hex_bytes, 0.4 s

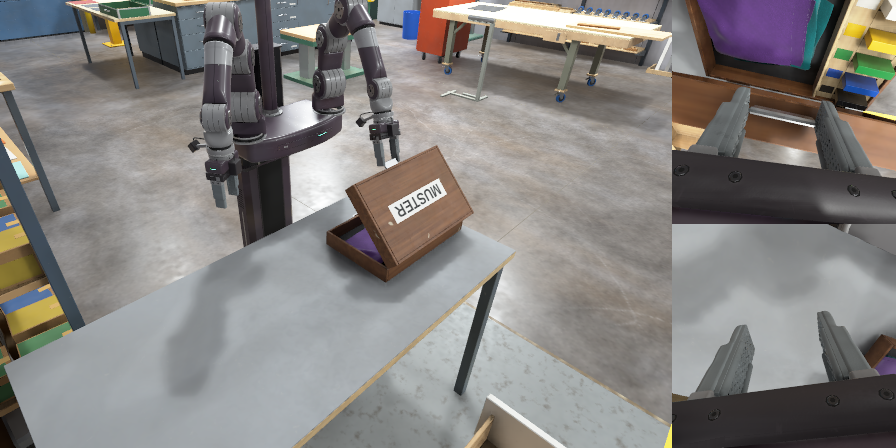R -286 608 1007, 0 100 -1, 27 1 96, 60. L 179 621 1270, 17 93 -32, 74 10 67, 61. Base. Camera 893, 1 57 82, 100 -1 0

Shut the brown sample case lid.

8068027FF8008008005C4BE9850AAA7CE9267FF633800800800
